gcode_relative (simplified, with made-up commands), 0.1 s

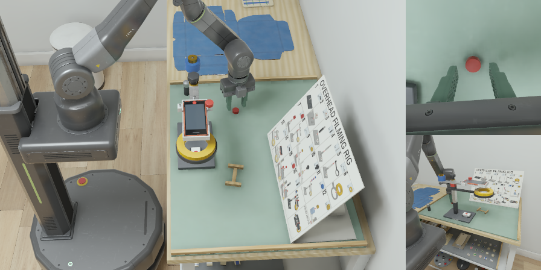R 574 101 45, 0 0 -100, 96 27 0, 44. Base. Camera 411 -1125 1285, 2 66 -75, 100 -4 -1

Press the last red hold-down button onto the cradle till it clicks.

G91 G1 X-0.1 Y0.0 Z-6.5
